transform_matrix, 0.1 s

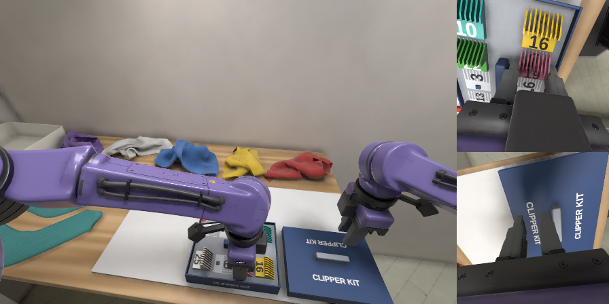R 380 -300 92, 0 0 -100, -98 20 0, 23. L 349 -47 53, 0 0 -100, -98 18 0, 39. Base. Camera 137 -6 519, 80 -5 -59, -6 -100 0
right matrix: -0.195 -0.981 -0.003 0.380 -0.981 0.195 -0.001 -0.300 0.001 0.003 -1.000 0.092; gripper: 0.023
left matrix: -0.184 -0.983 0.002 0.349 -0.983 0.184 -0.001 -0.047 0.000 -0.002 -1.000 0.053; gripper: 0.039
base: 0.000 0.000 0.000

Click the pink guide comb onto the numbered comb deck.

right matrix: -0.195 -0.981 -0.004 0.380 -0.981 0.195 -0.001 -0.300 0.001 0.004 -1.000 0.092
left matrix: -0.176 -0.984 0.002 0.349 -0.984 0.176 0.000 -0.047 0.000 -0.002 -1.000 0.052; gripper: 0.049
